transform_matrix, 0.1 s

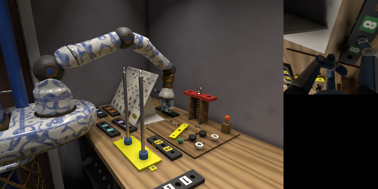R 620 -15 29, -15 -3 -99, 94 -30 -13, 60, tips 0 30 98, 66 41 148, 5 -3 117. Base. Camera -6 -786 431, 50 82 -28, 85 -53 -3
matrix: 0.294 0.945 -0.146 0.620 0.953 -0.302 -0.032 -0.015 -0.074 -0.130 -0.989 0.029; gripper: 0.060; thumb: 0.000 0.030 0.098; index: 0.066 0.041 0.148; middle: 0.005 -0.003 0.117
base: 0.000 0.000 0.000

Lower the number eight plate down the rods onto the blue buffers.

matrix: 0.296 0.944 -0.148 0.622 0.952 -0.304 -0.034 -0.012 -0.077 -0.131 -0.988 0.038; thumb: 0.000 0.028 0.102; index: 0.061 0.039 0.150; middle: 0.012 -0.008 0.105
